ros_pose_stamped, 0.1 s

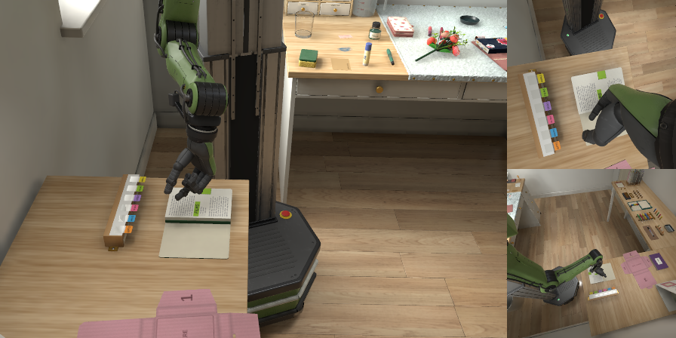R 429 -336 91, 30 -72 -63, -23 58 -78, 12, tips 15 28 125, 15 66 125, 6 44 74, -10 40 66. Base. Camera 1324 -504 827, -75 29 -60, 34 94 3
pose: {position: {x: 0.4293, y: -0.3364, z: 0.0913}, orientation: {x: -0.175, y: 0.885, z: -0.422, w: 0.088}}
gripper: {position: 0.0121}
thumb: {thumb_x: 0.0147, thumb_y: 0.0275, thumb_z: 0.1246}
index: {index_x: 0.0148, index_y: 0.0657, index_z: 0.1254}
middle: {middle_x: 0.0061, middle_y: 0.0436, middle_z: 0.0744}
ring: {ring_x: -0.0101, ring_y: 0.0402, ring_z: 0.0660}
base: {forward: 0.0000, left: 0.0000, turn_left: 0.000}

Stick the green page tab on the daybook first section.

pose: {position: {x: 0.3998, y: -0.3477, z: 0.0771}, orientation: {x: -0.047, y: 0.903, z: -0.427, w: 0.014}}
gripper: {position: 0.0120}
thumb: {thumb_x: 0.0147, thumb_y: 0.0276, thumb_z: 0.1246}
index: {index_x: 0.0151, index_y: 0.0659, index_z: 0.1259}
middle: {middle_x: 0.0060, middle_y: 0.0435, middle_z: 0.0740}
ring: {ring_x: -0.0101, ring_y: 0.0402, ring_z: 0.0653}
base: {forward: -0.0001, left: 0.0000, turn_left: 0.000}
